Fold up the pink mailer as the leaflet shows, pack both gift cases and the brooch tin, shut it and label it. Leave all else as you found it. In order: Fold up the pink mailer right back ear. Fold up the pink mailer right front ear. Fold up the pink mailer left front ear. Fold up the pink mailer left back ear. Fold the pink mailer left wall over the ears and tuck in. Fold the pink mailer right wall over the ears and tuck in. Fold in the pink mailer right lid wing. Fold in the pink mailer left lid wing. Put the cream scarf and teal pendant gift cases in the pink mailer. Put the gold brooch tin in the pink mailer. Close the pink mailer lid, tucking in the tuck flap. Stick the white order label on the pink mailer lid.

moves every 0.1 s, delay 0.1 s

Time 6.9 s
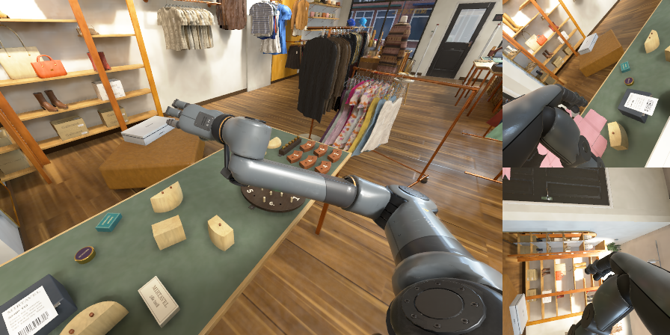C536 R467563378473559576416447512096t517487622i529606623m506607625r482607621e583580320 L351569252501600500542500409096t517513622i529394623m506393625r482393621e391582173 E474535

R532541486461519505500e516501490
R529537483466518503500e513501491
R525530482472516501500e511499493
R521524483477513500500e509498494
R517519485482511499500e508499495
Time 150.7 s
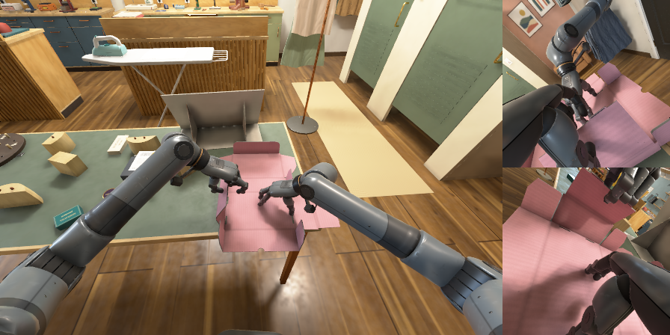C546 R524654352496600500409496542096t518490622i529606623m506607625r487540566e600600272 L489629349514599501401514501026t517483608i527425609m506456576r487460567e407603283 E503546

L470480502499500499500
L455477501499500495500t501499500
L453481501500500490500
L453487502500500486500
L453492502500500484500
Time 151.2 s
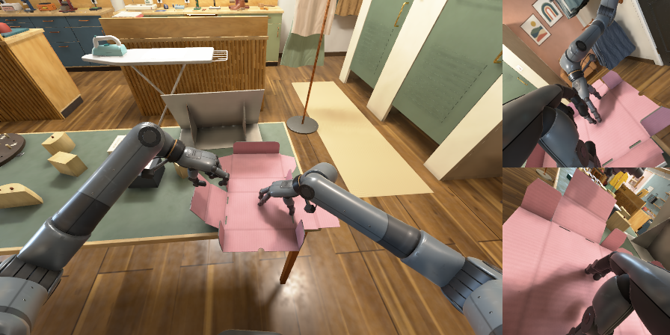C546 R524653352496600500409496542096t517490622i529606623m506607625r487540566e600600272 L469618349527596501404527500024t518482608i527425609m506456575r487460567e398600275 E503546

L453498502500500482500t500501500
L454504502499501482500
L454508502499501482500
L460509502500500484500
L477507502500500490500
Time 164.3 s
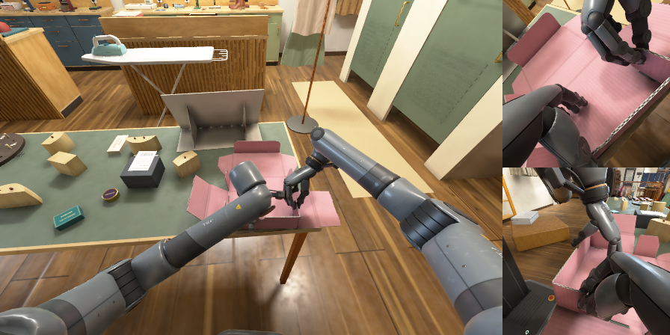C546 R539644347500583444400500500000t516541623i524554624m506555625r486543557e587587295 L505649341495594467485467407096t516518620i529394623m506396624r482394621e434616281 E503546

L497519504t502492503m500495500
L497518503t502487505m500492501
Lt502485506m500491501
Lt501484506m500489500
Lt502481507m500487500
Rt502514495i500494498m500489494 Lt501486506i500504501m500495500r500504500
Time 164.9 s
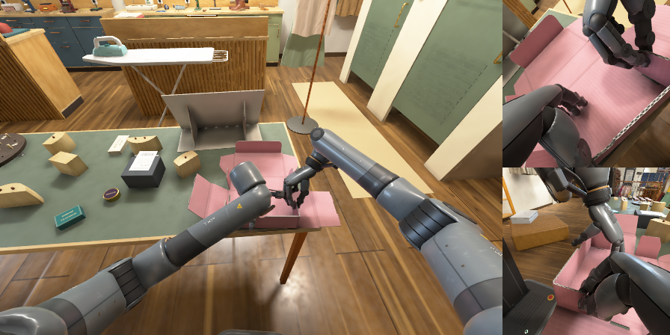C546 R539644348500583444400500501000t516541623i524554624m506555625r486543557e587587296 L506650343496595470485469406096t516524617i529394623m506400625r482394621e434616281 E503546

Rt500501500i500499500m500499500 Lt501482507m500501500r501509500
Rt500499500i500501500m500501500 Lm500502500
Rt501499500i500502500m500502500
Rt501499499m500502499
Rt501498500i500502500m500502500
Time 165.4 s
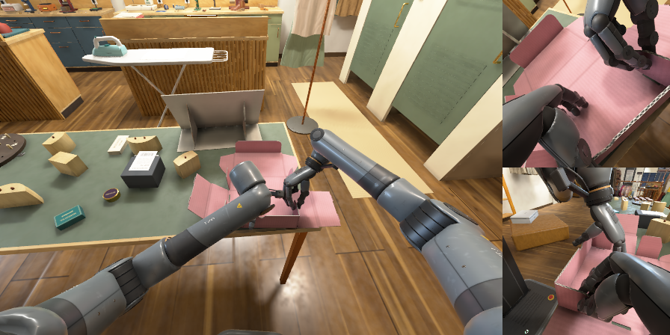C546 R539644347500583444400500500002t516538623i524557625m506557625r486543557e587587295 L505650343496595469485469406096t516524617i529397624m506401624r483402621e434616282 E503546

Rt501492500i501508500m500508500r500499503
Rt501487500i501513500m500512500r500498506
Rt500486500i501513500m500512499r500498507
Rr500499505
Rt500495500i500503500r500499504
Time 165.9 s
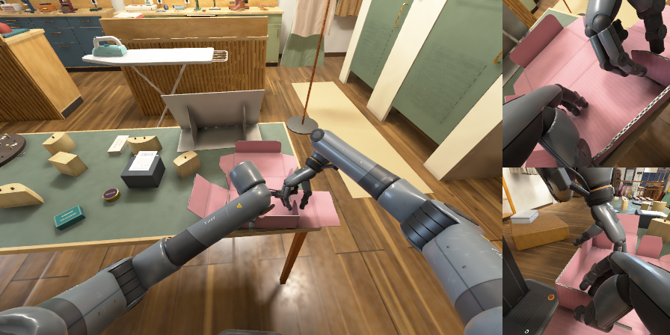C546 R539644347500583444400500500031t516524623i526571625m506571624r487541564e587587295 L505650343496595469485469406096t516524617i529397624m506401624r483402621e434616282 E503546

hold
hold
hold
R500492504t500497500i500503500m500503500
R500470505
R501460509502500500500 L497517501
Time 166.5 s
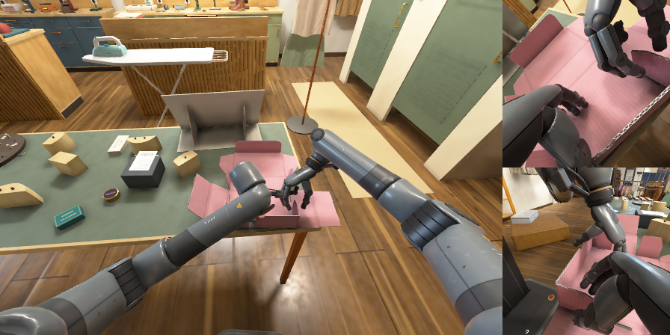C546 R539643347500583444400500500035t516521623i526572625m506572624r487540566e588587295 L506650343496595469485469406096t516524617i529397624m506401624r483402621e434616282 E503546

R501469517508500500500
R501483525513500500500 Lt501483507
R501495530516500500500e503490503
R501501533517500500500
R502503534518500500500
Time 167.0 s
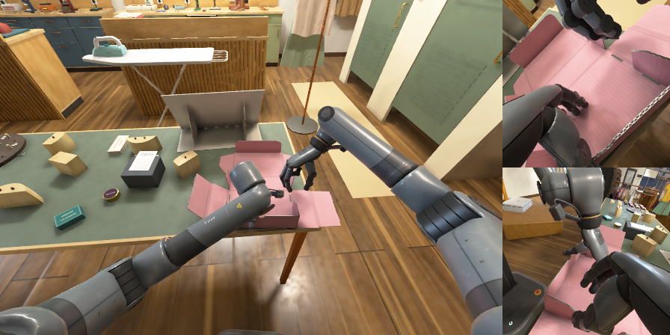C546 R540628358500593464400500501039t516519623i526575625m506575624r487540566e592580296 L506650343496595469485469406096t516524617i529397624m506401624r483402621e434616282 E503546

R502504533518500501500
R502504534519500500500
R501506532519501500500
R501509529518500500500
R501515524515500500500
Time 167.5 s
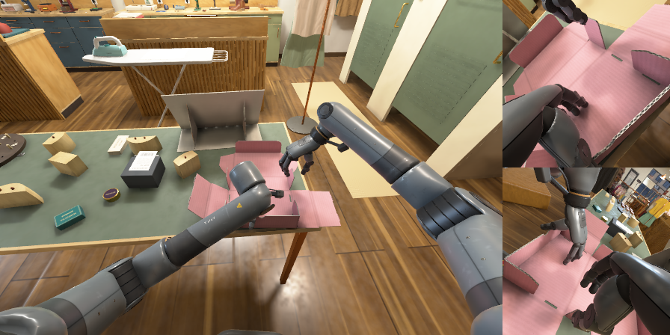C546 R541630375500600499400500502039t516519623i526575625m506575624r487540566e592581296 L506650343496595469485469406096t516523618i529397624m506401624r483402621e434616282 E503546

R501524517
R501531511502500500500
R500533507
R500529504
R501516503
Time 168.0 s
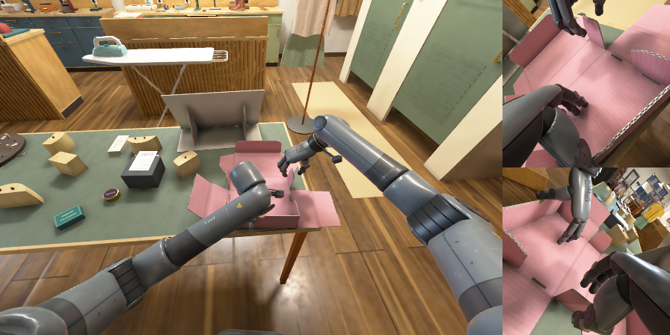C546 R541642381500600509400500501039t516519623i526575625m506575624r487540566e588585296 L506650343496595469485469406096t516523618i529397624m506401624r483402621e434616282 E503546

hold
hold
Rt500505500i500495500m500495500
R500504504
Rt500505500i500495500m500495500
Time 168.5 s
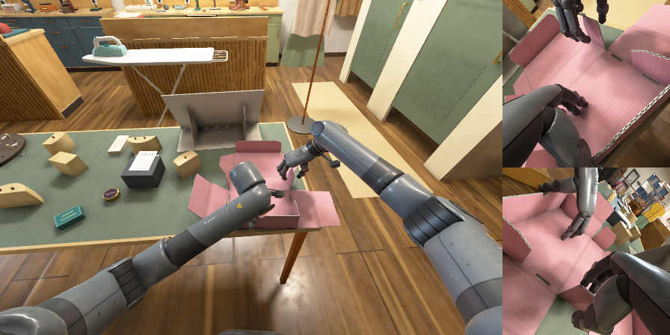C546 R541644381500600509400500502037t516520623i526573625m506573624r487540566e588586296 L505650343496595469485469406096t516523618i529397624m506401624r483402621e434616282 E503546

Rt500504500i500495500m500495500
Rt500503500i500495500m500495500
Rt500503500i500495500m500495500
Rt500504500i500495500m500495500
Ri500495500m500495500
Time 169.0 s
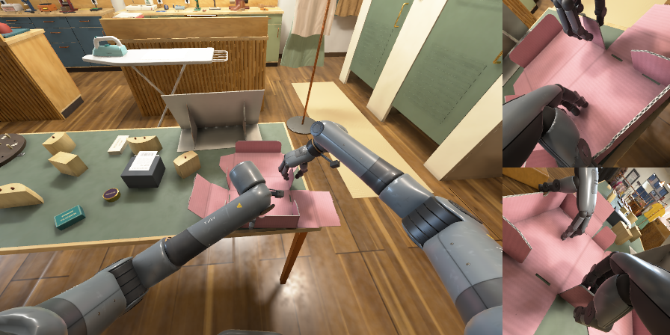C546 R541644381500600509400500502021t517527623i525564625m506564624r487540566e588586296 L505650343496595469485469406096t516523618i529397624m506401624r483402621e434616282 E503546

Rt500504500i500495500m500495500
Rt500504500i500495500m500495500
Rt500504500i500495500m500495500
Rt500504500i499495500m500495500
Rt500504500i499494500m500495500
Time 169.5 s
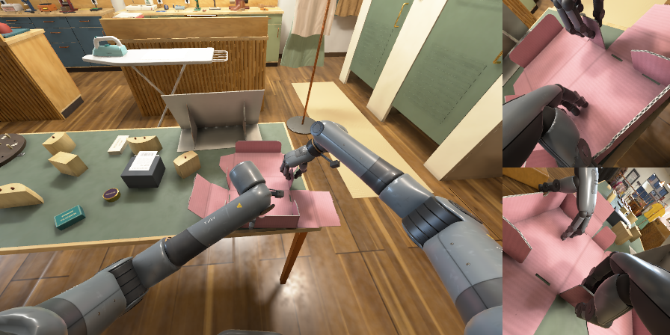C546 R541644381500600509400500502007t517533623i524557625m506556625r487540566e588586296 L505650343496595469485469406096t516523618i529397624m506401624r483402621e434616282 E503546

Rt500504500m500496500
Rt500504500m500497500
Rt501508497i500495498m500496498
Rt502519493i499490496m500492495r500500497
Rt504527487i499485493m500487492
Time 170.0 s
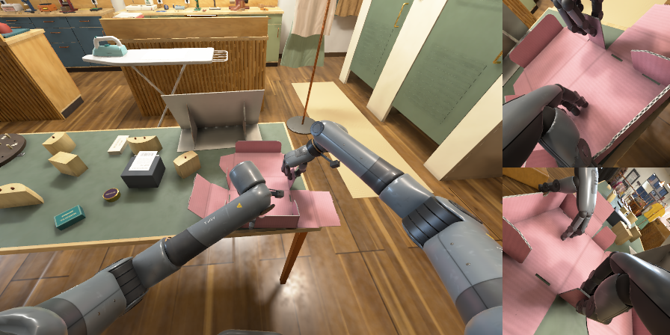C546 R541644381500600509400500502000t517537623i524552625m506552624r487540566e588586296 L506650343496595469485469406096t516523618i529397624m506401624r483402621e434616282 E503546

Rt504526488m500488493r500500497
Rt504526488i499485493m500487493r500500497
Rr500500497
Rr500500497
hold
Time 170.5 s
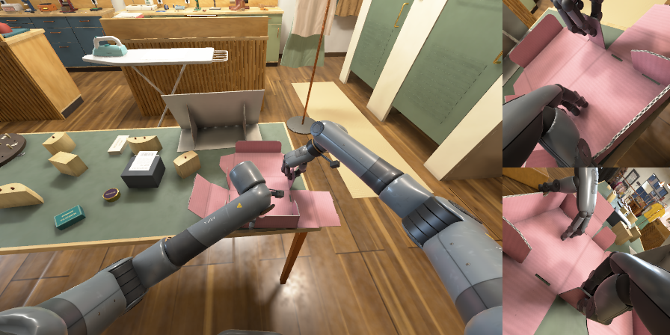C546 R541644381500600509400500501000t517538623i524552625m506552624r487540560e588586296 L506650343496595469485469406096t516523618i529397624m506401624r483402621e434616282 E503546

R501502500502500500500r500501497
R501500493508500500500
R501499485514500500500e536508470
R501500480516500500500r500501499
R500503478517500500500
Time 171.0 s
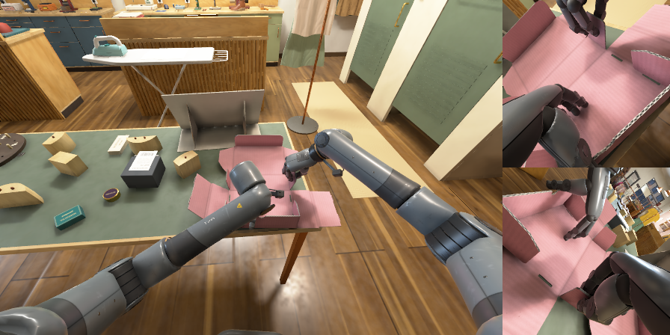C546 R541642376500596528400500502000t516538623i524552625m506551624r487541557e600589285 L506650343496595469485469406096t516523618i529397624m506401624r483402621e434616281 E503546

R500506477517500500500
R500511476517499500500
R500515477517499500500
R500520479516500500500
R500524481516500500500
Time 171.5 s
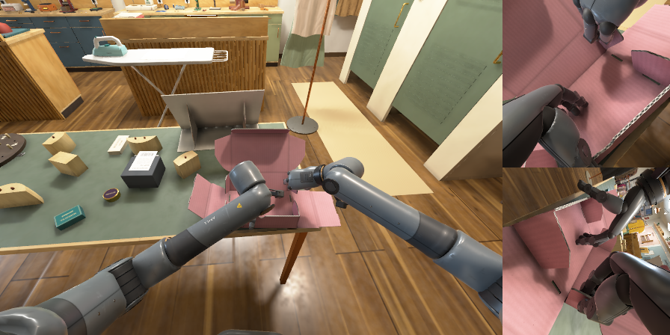C546 R541644366501579561400500501000t514537623i524551624m506551623r487542557e611595265 L506650343496595469485469406096t516523618i529397624m506400624r483402621e434616282 E503546

R500523485512500500500t507527488m500489495r500501499
R501518493505500500500
hold
hold
R499513501502503498500
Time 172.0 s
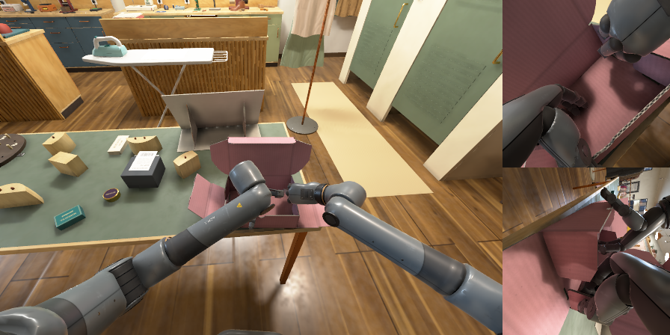C546 R540647362500570571400500501000t514537623i524550624m506551623r486543556e611598257 L506650343496595469485469406096t516522618i529397624m506400624r483402621e434616282 E503546

R497516499508505497500t508528488i499487494
R496518498511505496500
R496517499510505496500
R499514501505503498500
hold
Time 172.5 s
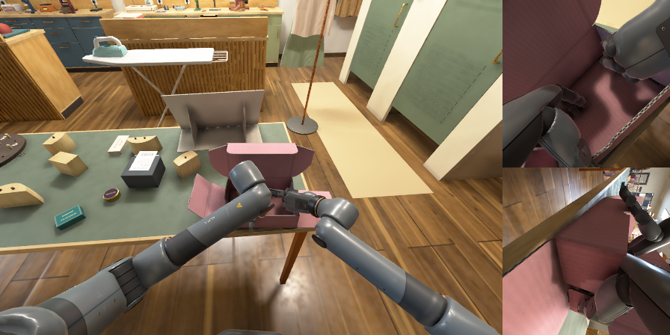C546 R539649360510555583400505508000t515537623i524551624m506550623r486543556e602611245 L506650344496595469485469406096t516522618i529396624m506400624r483402621e434616282 E503546

hold
R501510504498501500500t508528487i499486494m500491496 L498509502497501501500t501484506
L498500501497503501500t501486505i500500501m500500501r500498500
L499488500t501490504i500498500m500495501r499494500
L500475498t500497501i500497499m500492500
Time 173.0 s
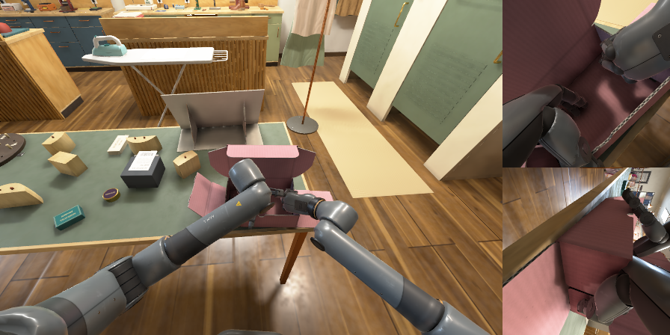C546 R539650359510555583401505509000t516537623i524551625m506550623r486543556e602611243 L505647342494594467483466407096t517511622i529396624m506399625r483400621e434616281 E503546

L501466497r499494500
L499467498500501500500t500493501i499505501m500503499r500503500
L494476499504506499500t500487501i499512501m500510499r501510500
L487483498509511497500t500484501i499515501m500512500r501512500
L484487496511513496500t500487500i499511500m500513500r501511500
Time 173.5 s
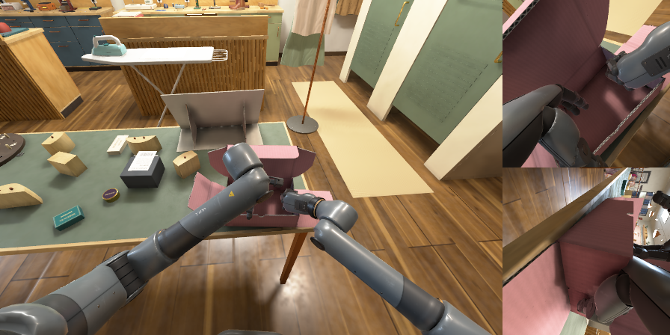C546 R538650359510555583401505509000t516537623i524551625m506550623r486543556e601611243 L502632340494596474474474407078t517499623i528407625m506404624r483405621e430614282 E503546

L484488495512513496500t500488500i499511500m500513501r501512500
L484488496512513496500t500493500i499509500m500511500r501511500
L484488496512513496500t500495500i500504500m500505500r500505500e469496482
L484488496512513496500m500500499r500503500
L484488496511513496500t500493500i500502500m500501500
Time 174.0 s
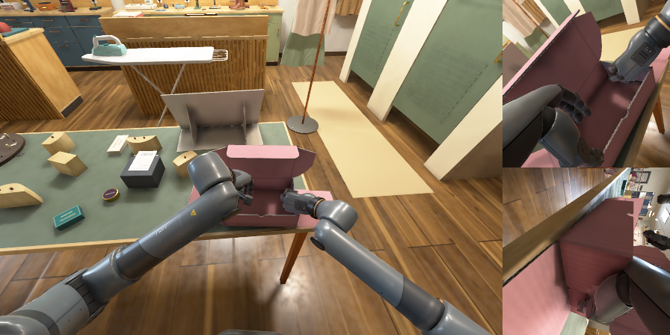C546 R539650360510555583401505509000t516537623i524551625m506550623r486543556e602611244 L494625338498600496452496412054t517488623i527418625m506417624r484418621e417614274 E503546

L484489496511513497500t500499500i500501500m500501500
L484489497512513497500t500495500i500504500m500503500
L484489497511513496500t500503500i500501500m500501500
L483491499511513496500
Rt509528487m500492496 L480493502511513495500i500499500
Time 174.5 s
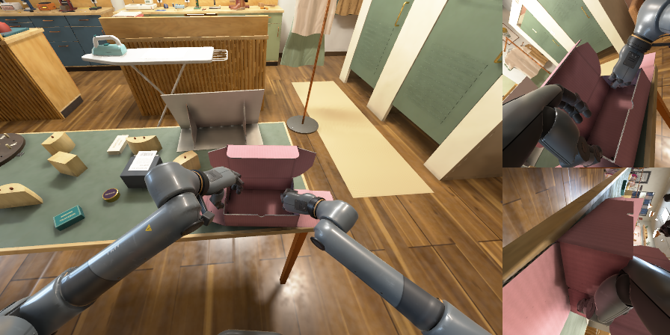C546 R539650360510555583401505509000t516537623i524551625m506550623r486543556e602611244 L485618337508598518433518428049t517485624i527420625m506419624r484419621e401610261 E503546

L477495504509514494500
L473498508508514492500
Ri499484493m500492497 L470501513507514491500
L469503516507515492500
L469504516507515492500
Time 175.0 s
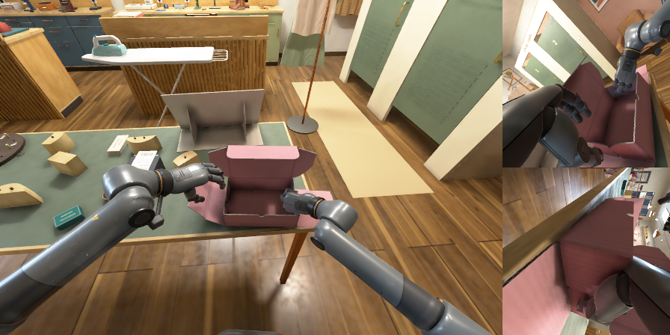C546 R539650360510555583401505509000t517537623i524551625m506550623r486543556e602611244 L470617342530591530420541456052t517487624i527419625m506419624r484419621e384594247 E503546

L469504516506514491500e494490499
L469503516506514491500
L470502516507515490500
L471504516507515491500
L471508516506515492500
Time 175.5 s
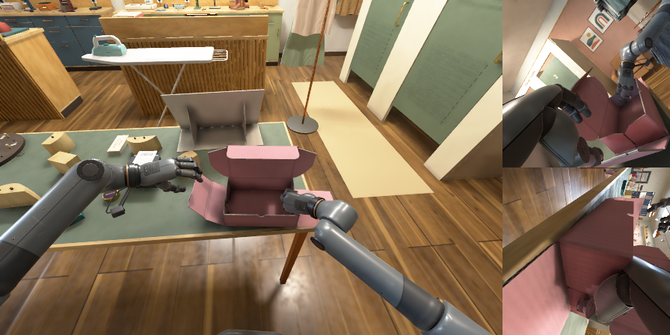C546 R539650360510555583401505509000t517537623i524551625m506550623r486543556e602611244 L453618351552580531421559484052t517487624i527419625m506419624r484419621e387598250 E503546

L472515518505513492500
L474527520503510494500
L479537521501508496500
L492541516499505498500
L504541509
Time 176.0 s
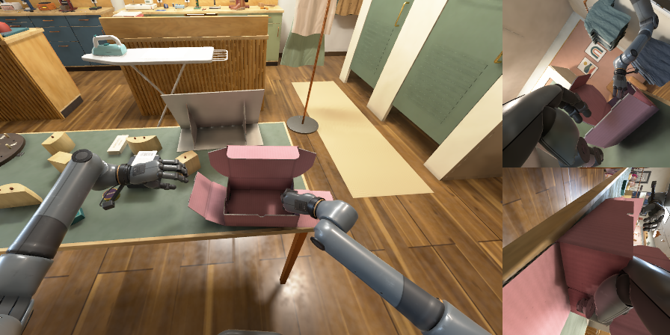C546 R539650360510555583401505509000t517537623i524551625m506550623r486543556e602611244 L442630359566571524426567501052t517487624i527419625m506419624r484419621e395603263 E503546

L512538504
L516533502e510507504
L520510501
L523487501
L527480501
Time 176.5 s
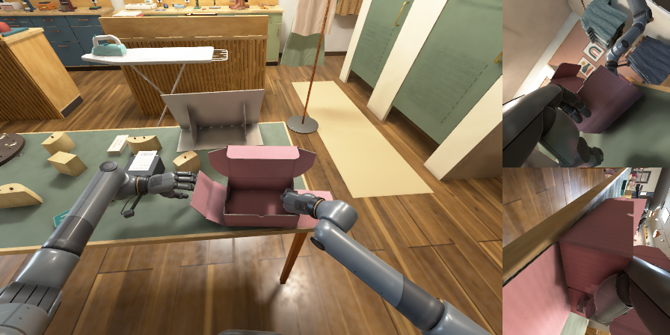C546 R539650359510555583401505509000t517537623i524551625m506550623r486543556e602611243 L452641360565572523426567501052t517487624i527419625m506419624r484419621e401607267 E503546

L530482501
L532486502
L533489502
Ri499484492m500494498 L536494501m500498501e505503503
L539500501e507504505
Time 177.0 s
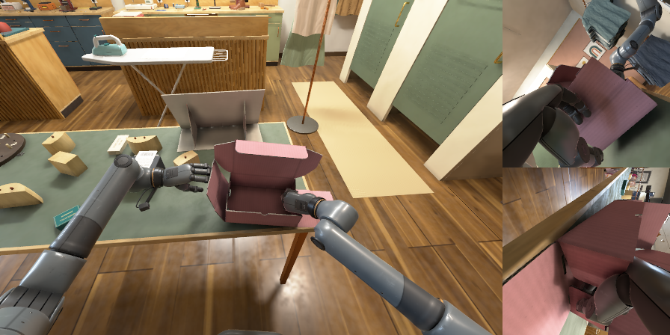C546 R539650360510555583401505509000t517536623i524551625m506548623r486543556e602611244 L468634360565572524426567500050t517487624i527419625m506422624r484419621e403609267 E503546

L537507502m500496501e510506505
Rt506529487i499482492m500497499 L534513502500500501500
Rt503528488i499485493m500492494 L529516500500501506500i501494500m500496500
L527517499499502512500i501490501
L525515499499502517500i501487501m500494500
